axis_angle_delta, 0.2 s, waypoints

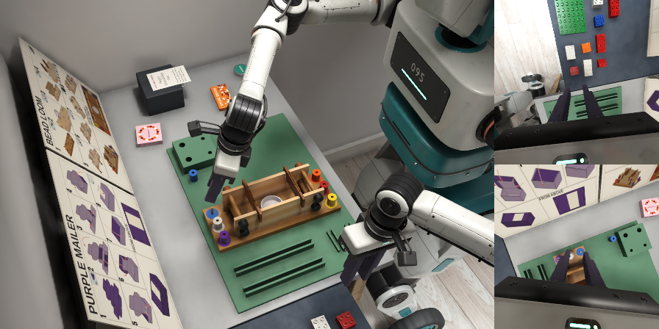R 602 -18 145, 27 -9 -96, -42 -91 -3, 31. L 394 286 157, 14 1 -99, 99 6 14, 31. Base. Camera 758 681 1114, -20 -60 -78, -95 32 0

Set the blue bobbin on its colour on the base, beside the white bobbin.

right position: 0.5 -4.6 0.2; rotation: 0.08 0.12 -0.99 12.4
left position: 0.0 0.0 0.0
base: 0.0 0.0 0.0
